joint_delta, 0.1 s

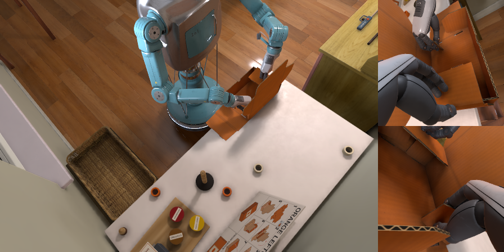R joints 26 19 -27 102 38 -58 -24, 523 -88 825, 26 11 -96, 61 76 25, 0, tips 12 42 122, 22 53 126, 4 54 125. L joints 47 20 -36 102 51 -96 -18, 474 99 897, -7 18 -98, -40 89 20, 26, tips 15 -26 124, 21 -66 124, 4 -66 124. Torso joints 293. Base. Camera 863 -659 2021, -37 23 -90, 70 71 -11

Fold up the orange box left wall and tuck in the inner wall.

R498495490466510506488501t507526488i496478489m501488495 L517502492458542509405510t499501501i500492502m500489504 T499 B500500500
